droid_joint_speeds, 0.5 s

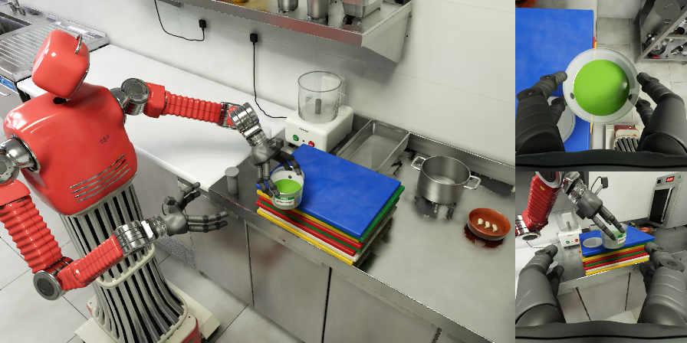R joints 31 9 -26 108 74 -58 60, 508 94 282, 24 96 -10, 96 -25 -7, 126, tips 18 -71 146, 18 71 147, -18 71 147, -18 -71 147. L joints 53 48 -32 110 -133 92 -54, 607 322 252, 62 0 -78, 0 -100 0, 101, tips 19 60 147, 18 -57 147, -18 -52 147, -18 54 147. Torso joints 519. Camera 1183 -477 1117, -50 59 -64, 78 62 -4

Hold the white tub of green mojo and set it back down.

[-0.27, -0.21, -0.19, 0.00, -0.70, 0.37, 0.06, 0.00, 0.000, 0.000, 0.000, 0.000, 0.000, 0.000, 0.000, 0.000, 0.000, 0.000, 0.000, 0.000, 0.00, -0.09, -0.10, 0.37, -0.01, 0.19, 0.24, 0.31, 0.000, 0.000, 0.000, 0.000, 0.000, 0.000, 0.000, 0.000, 0.000, 0.000, 0.000, 0.000, 0.000]
